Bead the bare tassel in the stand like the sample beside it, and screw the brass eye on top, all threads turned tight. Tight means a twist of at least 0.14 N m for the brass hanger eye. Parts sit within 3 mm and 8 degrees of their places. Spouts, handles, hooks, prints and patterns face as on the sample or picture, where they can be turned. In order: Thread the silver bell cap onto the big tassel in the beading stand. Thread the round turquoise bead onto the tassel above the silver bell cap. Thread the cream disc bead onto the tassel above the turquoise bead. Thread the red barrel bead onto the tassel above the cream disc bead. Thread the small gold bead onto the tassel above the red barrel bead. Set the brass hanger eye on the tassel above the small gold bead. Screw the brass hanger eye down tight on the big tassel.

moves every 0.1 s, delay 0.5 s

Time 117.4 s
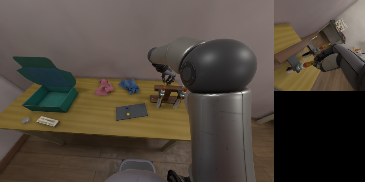C549 R540597353499600500600501506003t511532604i517544605m503551605r490543603e526524282

R499497499500487500500t500499500i499501500m500501500r500502500e508492492
R500496499500467500500t500498500i500502500m500503500r501503500
R500496499500448500500t500497500i500503500m500504500r501505500
R499496498500435500500t500496500i500504500m500504500r500505500e538475467
R498496497500430500500m500501500e553481469
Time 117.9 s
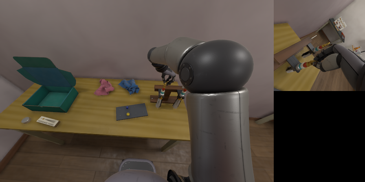C549 R540597354499600500600501506003t512531604i518544605m503550605r489542603e526524282

R498497498500429501500i500506500r500506500e568491474
R498497498500429501500r500507500
R497498498500430501500t501499500i500504500
R497498498501431500500e602546493
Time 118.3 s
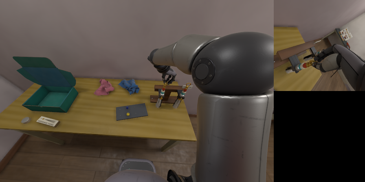C549 R540596354500600499590501544009t512528604i518546605m503554605r490546602e533517275

R498499498501432500500r500501500
R501499499501434500500
R503500498500434500500
R502500498500433501500
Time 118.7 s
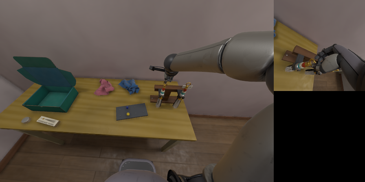C549 R539596353500600498528502596015t512526604i518552605m503554605r490553602e558517268

R501501498500431501500
R500501499501429501500
R500501499501428501500e474527544
R499501499501428501500
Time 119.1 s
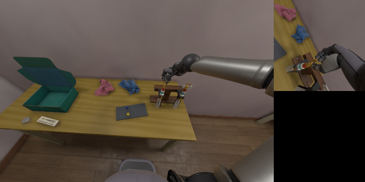C549 R538596353501600499452502588016t512525604i518553605m503554605r490555602e585538270

R499501499500444501500
R498500499500467501500
R499499498500487500500
hold
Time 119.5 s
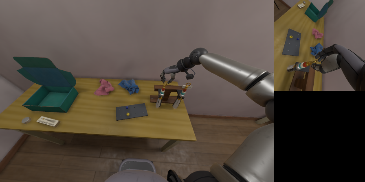C549 R540596352501600499407502538016t512525604i518554605m503554605r490555602e586549277

hold
hold
R498501500t500504500i500497500m500495500r500494500
hold
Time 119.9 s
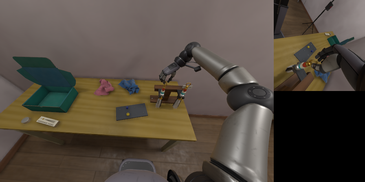C549 R540596352500600500405500469016t512525604i518554605m503554605r490555602e575555290

R499502499t500504500i500497500m500495500r500494500
R499502499500503500500t500504500i500496500m500495500r500494500
R499501499500522500500t500504500m500495500r500494500
R498500499500545499500t500504500i500496500m500501500r500494500
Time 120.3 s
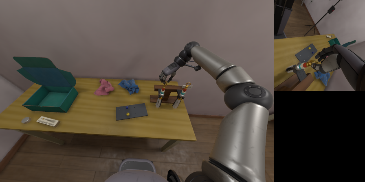C549 R540596352500600500405500468016t512525604i518554605m503554605r490555602e574555290

R498500499500562499500t500499500i500496500m500501500
R498500498501568500500i500496500e535484455
R497500499501569501500i500496500
R496500500501568501500t501506499i500499500m500498499
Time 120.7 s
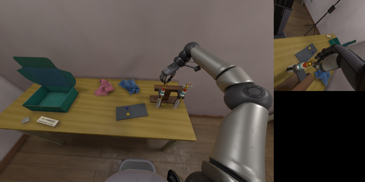C549 R540597352500600500405500470006t513530604i518549605m503548605r489547603e576555289

R496500501501567501500t503514496i500496498m500496498
R496500501500565501500t504521492i499493496m500494497
R497500501500564501500t504521492i499492496m500493497
R499499501500564501500t504519492m501492497
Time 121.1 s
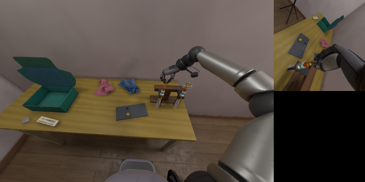C549 R540597352502600499407502536006t511528605i518545605m503550606r489542603e587549276

R501499501501562500500t505518493i500491496
R501499502501558500500
R501499501501549500500
R500499501501538500500
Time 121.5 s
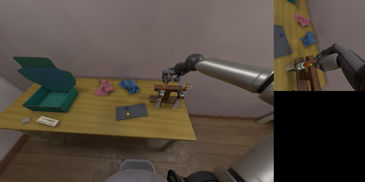C549 R538597353501600499458502591002t511532604i517543604m503550605r489542603e579531269

R500499500501526500500i498493497
hold
Rt507518492m499490495
hold
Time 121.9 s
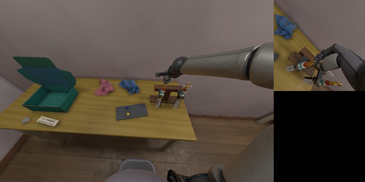C549 R539597353500600499526501597002t510532604i519542604m504551606r489542603e551515269

hold
hold
R500500500499508500500t509518493
R500500500499515500500
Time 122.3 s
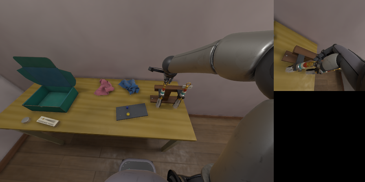C549 R539597353500600500552500585002t509532604i517542604m504551606r489542603e542514270

R500500500499518500500
R499500500500515500500
R499500499500510500500
hold
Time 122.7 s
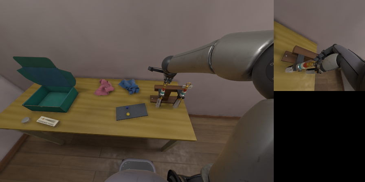C549 R539597353500600500553500585002t509532604i517542604m503551606r489542603e542514270

hold
hold
R500500499500491500500
R500500499500484500500
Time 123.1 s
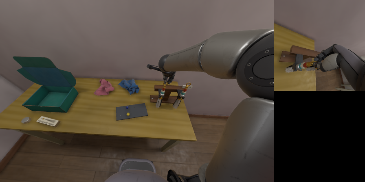C549 R539597353499600500567501574002t511531604i517542604m503551605r489542603e537515272

R500500499500484500500e517498495
hold
hold
hold
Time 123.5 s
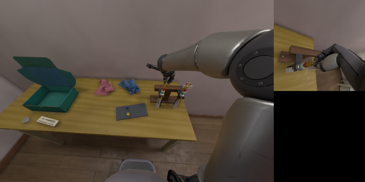C549 R539597353499600500569501573003t510531604i517542604m503551605r489542603e537515272

hold
hold
hold
Rm501493497
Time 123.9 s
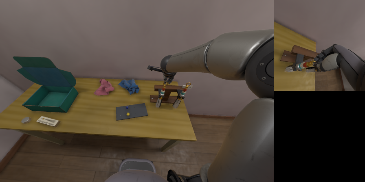C549 R539597353500600499557501582002t512531604i517543604m503549605r489542603e541515270

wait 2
R499500499500487500500
R499500499500476500500
R500500499500476500500
hold
R499499499500495500500t504518493i500490495m500494498
hold
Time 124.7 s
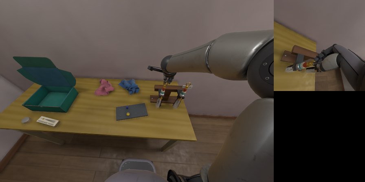C549 R539597353500600499554501584002t512532604i517543605m503549605r489542603e542515270

hold
hold
Rt502515494i498491496m500495498
Rt501506498i499496499m500498499
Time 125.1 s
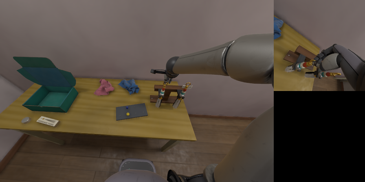C549 R539597353500600499535501594001t514532604i518544605m503548604r489542603e548515269

R499500500t500499500i500501500m500501500
Rt500498500i500502500m500502500r500502500
Rt500497500i500503500m500503500r500504500
Rt501497500i501504500m500504500r500505500
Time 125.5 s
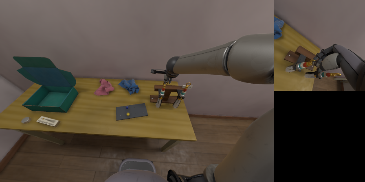C549 R539597353500600499535501594002t513532604i519545605m503549605r489542603e549515269

Rt500490500i500511500m500510500r500514500
Rt500482500i500519500m500516500r500523500
Rt499484500i499518500m500514500
Rt499489500i498512500
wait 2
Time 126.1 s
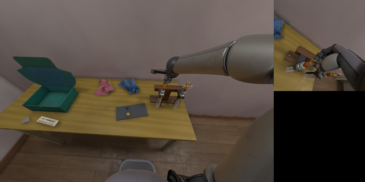C549 R539597353500600499535501594009t514528604i520548605m503552605r489546603e549515269

hold
hold
hold
hold
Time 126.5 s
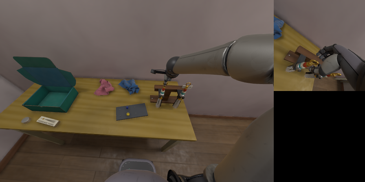C549 R539597353500600499535501594042t513513605i519567605m503567605r489567603e549515269

R499499499
R499494499
R499487499
R499477497
R499469495e514496485
R499461489
R498455483
R498453479
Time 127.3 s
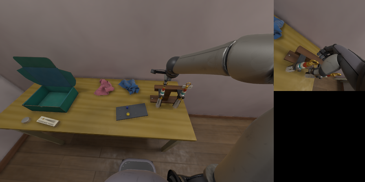C549 R539597353500600499535501594045t513510605i518568605m503568605r489568603e549515268

R498456478
R498465481e515498478
R498474487e520503487
R499485493e518504494
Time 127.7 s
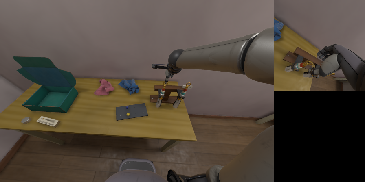C549 R539586351500600499535501594045t513510605i518568605m503568605r489568603e554513261

hold
R499498499
hold
hold
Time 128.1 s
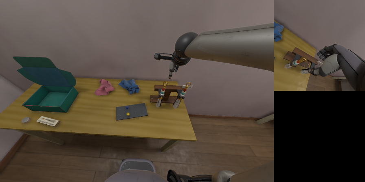C549 R539574345500600500535501594045t513510605i518568605m503568605r489568603e556511254

hold
hold
hold
hold
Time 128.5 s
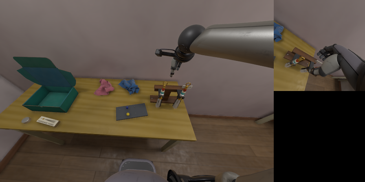C549 R539570343499600499535501594045t513510605i518568605m503568605r489568603e561512253

hold
hold
hold
hold
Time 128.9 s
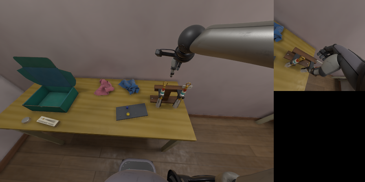C549 R539570343500600499535501594045t513510605i518568605m503568605r489568603e561512253

hold
hold
hold
hold
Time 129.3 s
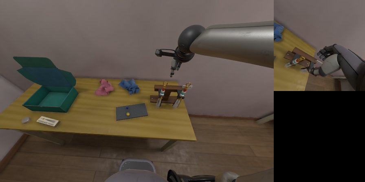C549 R539570343500600499535501594045t513510605i518568605m503568605r489568603e561512253

done
